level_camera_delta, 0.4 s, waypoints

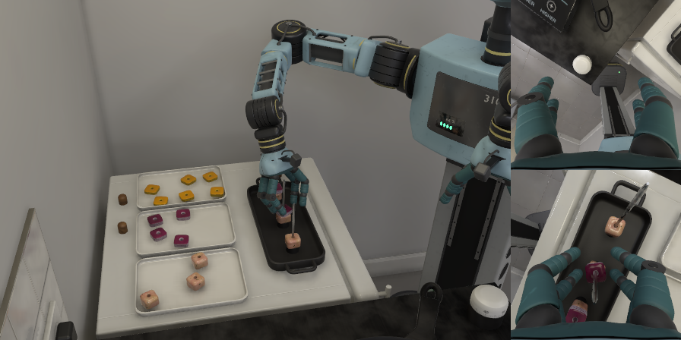R 66 758 983, 24 91 -33, -82 1 -57, 41, tips 19 -29 131, 19 28 131, -19 29 131, -19 -29 131. L 379 553 700, 0 100 0, -71 0 70, 112, tips 19 66 131, 19 -66 131, -19 -66 131, -19 66 131. Base. Camera 837, -1 56 83, 100 1 0

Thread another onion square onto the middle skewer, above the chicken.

R500510501500500500499t500500500i500500500m500500500r500500500 L500500500 B500500500
